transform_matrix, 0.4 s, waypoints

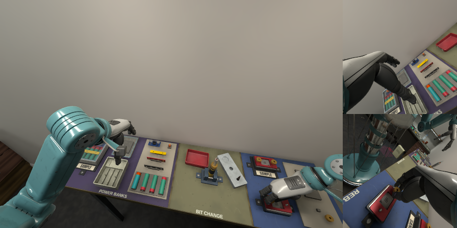R 358 -298 851, 0 0 -100, -16 99 0, 12, tips 16 33 125, 24 61 125, 6 59 125. L 386 214 1002, -1 0 -100, -100 0 1, 96, tips 15 12 123, 21 -106 124, 4 -106 125. Base. Camera 135 15 1411, 72 13 -69, 18 -98 0
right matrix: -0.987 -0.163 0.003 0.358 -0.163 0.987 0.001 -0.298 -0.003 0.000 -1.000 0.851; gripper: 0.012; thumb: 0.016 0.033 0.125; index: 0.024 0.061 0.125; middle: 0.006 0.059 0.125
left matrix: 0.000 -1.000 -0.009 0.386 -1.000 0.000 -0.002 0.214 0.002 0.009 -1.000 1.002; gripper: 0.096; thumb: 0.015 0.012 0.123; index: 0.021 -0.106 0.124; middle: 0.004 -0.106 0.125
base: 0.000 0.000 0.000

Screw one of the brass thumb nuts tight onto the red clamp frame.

right matrix: -0.987 -0.163 0.004 0.359 -0.163 0.987 0.001 -0.297 -0.004 0.000 -1.000 0.844; gripper: 0.000; thumb: 0.016 0.046 0.120; index: 0.023 0.055 0.123; middle: 0.006 0.053 0.122
